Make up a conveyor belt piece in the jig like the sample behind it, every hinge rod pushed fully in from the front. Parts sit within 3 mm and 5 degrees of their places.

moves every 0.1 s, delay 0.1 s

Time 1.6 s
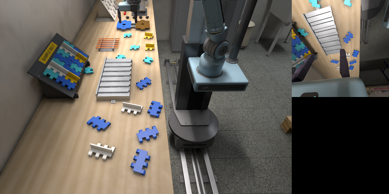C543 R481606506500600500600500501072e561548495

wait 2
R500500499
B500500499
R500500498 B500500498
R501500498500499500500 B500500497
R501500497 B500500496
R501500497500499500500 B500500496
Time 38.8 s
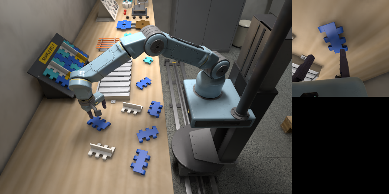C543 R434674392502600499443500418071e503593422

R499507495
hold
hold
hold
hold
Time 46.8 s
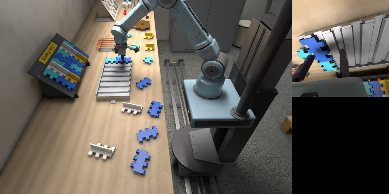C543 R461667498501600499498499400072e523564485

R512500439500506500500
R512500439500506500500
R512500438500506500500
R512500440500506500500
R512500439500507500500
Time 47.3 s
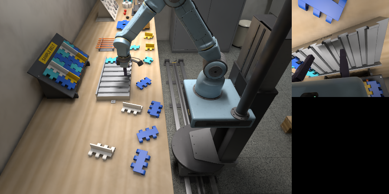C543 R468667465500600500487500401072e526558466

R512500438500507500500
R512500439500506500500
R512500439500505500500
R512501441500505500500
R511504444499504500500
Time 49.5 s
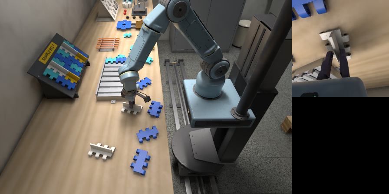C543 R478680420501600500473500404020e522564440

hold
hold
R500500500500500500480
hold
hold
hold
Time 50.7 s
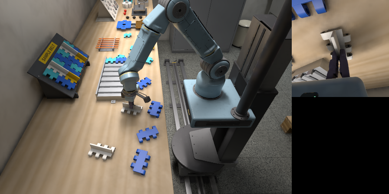C543 R478679420501600500473500404005e523563441

R496461512500498500500
R490458524500497500500
R485469538500496500500
R481484549500496500500
R477495554500495500500
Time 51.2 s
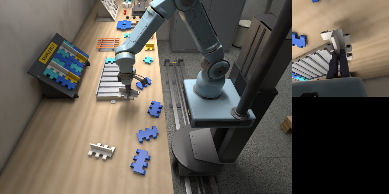C543 R472662435501600500478500402005e530556452

R477499556500495500500
R478500556500495500500
R478500555500494500500
R478500555500494501500
R478501555500495501500
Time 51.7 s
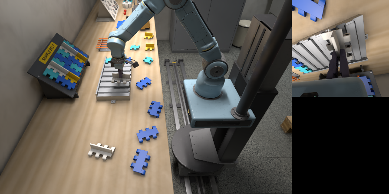C543 R459662466501600499489500401005e524560467

R479500554500495500500
R478500555500494500500
R478500554500495500500
R479500554500496500500
R480502552500496500500
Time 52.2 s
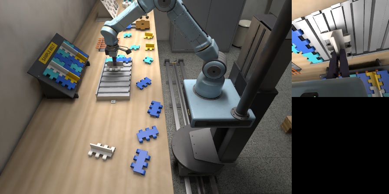C543 R448662495501600499499499400005e516569482

R482505546500497501500
R488509530501498501500
R494510515
R498507505
R499502501500500500500
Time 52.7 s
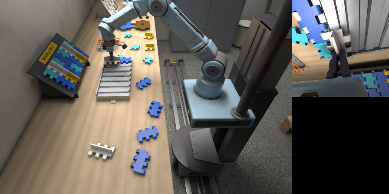C543 R442666510501600500502500400005e512577490

R500500499
hold
hold
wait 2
R500501500
R499503501
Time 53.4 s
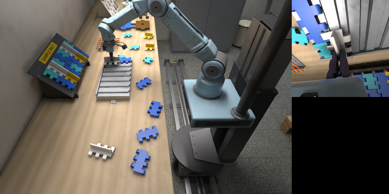C543 R442666510501600500502499400005e512577490

R499505501
R500505501
R500505500
R500506500
R500506500
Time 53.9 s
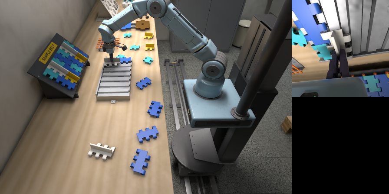C543 R442669510501600499502499400005e511579491

R500505500
R500505500
R500505500
R500504500
hold
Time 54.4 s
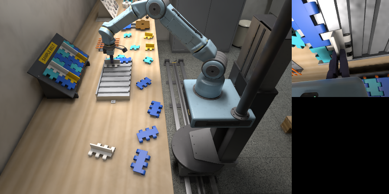C543 R442672510501600500502499400005e510580491

hold
hold
R500500500500500500540
R500500500500500500540
R500500500500500500540
R500500500499500500540
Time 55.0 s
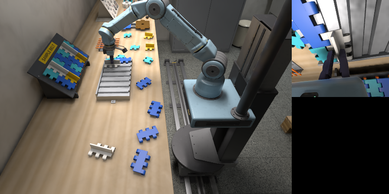C543 R442672510501600500502500400030e510580491

R500500500499500500540
R500501500500500500528
hold
R500500500
R500498500
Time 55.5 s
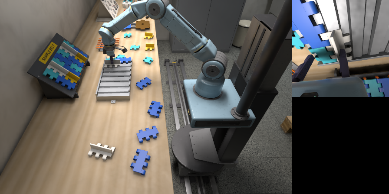C543 R442672510501600499502499400072e510580491

R500497499
R502491498
R505483496500499500500
R515480488500496500500
R531485476500491500500
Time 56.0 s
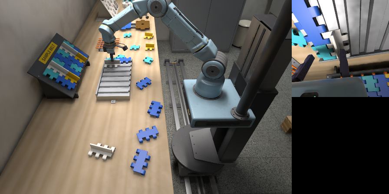C543 R445666508501600499504499400072e513575489

R543490468500486500500
R547496466500484500500e533468489
R546500466500482500500e532473489
R546500466500481500500e530476488
R548500464500480500500
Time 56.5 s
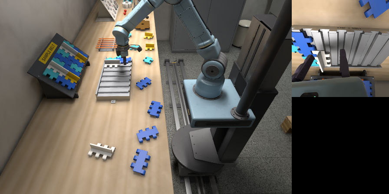C543 R469663489500600500535500406072e531558482

R547500465500480500500
R546502465500481500500
R546504465500483500500
R540513470500485500500
R530526478500488499500
